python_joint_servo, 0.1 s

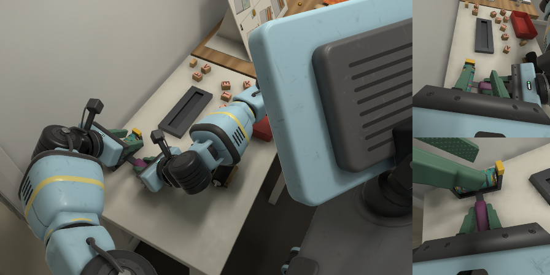R joints 120 7 -92 92 -146 90 93, 631 27 17, 77 -8 -64, -10 -99 0, 26. L joints 142 15 -122 54 -10 62 -83, 665 18 97, -7 -77 -64, -100 9 -1, 42. Torso joints 267. Base. Camera 289 324 705, 29 -54 -79, -85 -52 5
right.servo_j([2.088, 0.117, -1.609, 1.611, -2.553, 1.562, 1.626])
right.gripper.move(0.026)
left.servo_j([2.471, 0.267, -2.122, 0.951, -0.171, 1.079, -1.442])
left.gripper.move(0.042)
torso.move(0.267)
base.move(0.000, 0.000, 0.000)

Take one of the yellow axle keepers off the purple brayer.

right.servo_j([2.083, 0.120, -1.609, 1.679, -2.557, 1.615, 1.661])
right.gripper.move(0.000)
left.servo_j([2.463, 0.225, -2.121, 0.946, -0.165, 1.047, -1.426])
